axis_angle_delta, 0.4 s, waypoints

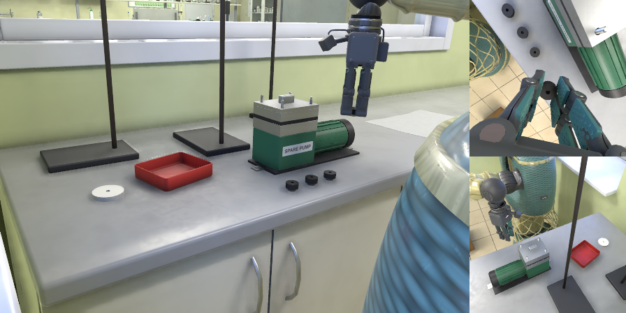R 571 -379 153, 2 0 -100, 65 -76 1, 21. Camera 33 302 320, 77 -54 -32, -57 -82 2

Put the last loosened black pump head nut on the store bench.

position: -0.3 0.0 -8.9; rotation: 0.02 0.01 -1.00 40.3; gripper: 0.0
